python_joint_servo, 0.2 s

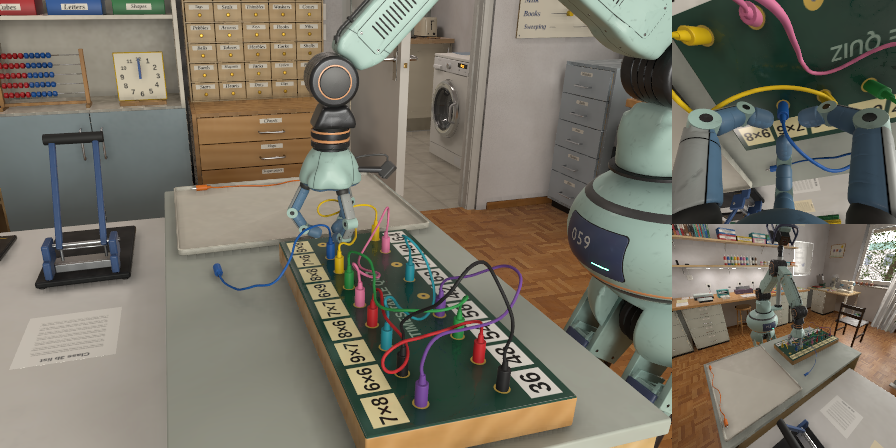R joints 5 42 88 0 43 -49, 554 -47 77, 1 0 -100, 71 70 0, 28, tips 0 -21 132, 21 12 132, -18 10 132. Torso joints 302. Base. Camera 768 777 436, -24 -90 -37, -96 26 0
arm.servo_j([0.080, 0.736, 1.541, 0.007, 0.754, -0.863])
arm.gripper.move(0.028)
arm.move_thumb(0.000, -0.021, 0.132)
arm.move_index(0.021, 0.012, 0.132)
arm.move_middle(-0.018, 0.010, 0.132)
torso.move(0.302)
base.move(0.000, 0.000, 0.000)

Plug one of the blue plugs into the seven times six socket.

arm.servo_j([0.081, 0.681, 1.539, 0.006, 0.813, -0.861])
arm.gripper.move(0.003)
arm.move_thumb(0.000, -0.011, 0.126)
arm.move_index(0.007, 0.004, 0.123)
arm.move_middle(-0.005, 0.003, 0.123)
